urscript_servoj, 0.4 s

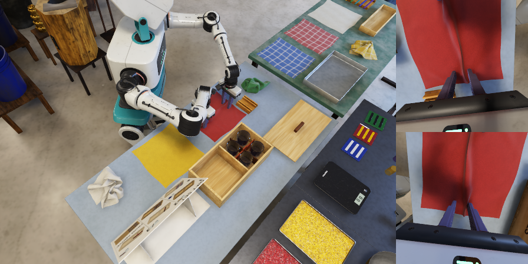R joints 97 32 -118 118 -97 65 36, 361 -121 13, 0 0 -100, 76 -65 0, 36. L joints 91 11 -111 78 95 -70 -65, 492 35 13, 0 0 -100, -76 65 0, 36. Torso joints 370. Base. Camera 374 -951 1211, -2 54 -84, 100 9 4
servoj([1.6918, 0.5595, -2.0661, 2.0572, -1.6846, 1.1422, 0.6356]) # right
rq_move(183) # right
servoj([1.5889, 0.1969, -1.9387, 1.3647, 1.6661, -1.2183, -1.1349]) # left
rq_move(183) # left
set_torso([0.370])
set_base([0.000, 0.000, 0.0000])

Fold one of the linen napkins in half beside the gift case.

servoj([1.6870, 0.5617, -2.0703, 2.0563, -1.6922, 1.1377, 0.6351]) # right
rq_move(193) # right
servoj([1.5844, 0.1951, -1.9411, 1.3614, 1.6638, -1.2145, -1.1356]) # left
rq_move(193) # left
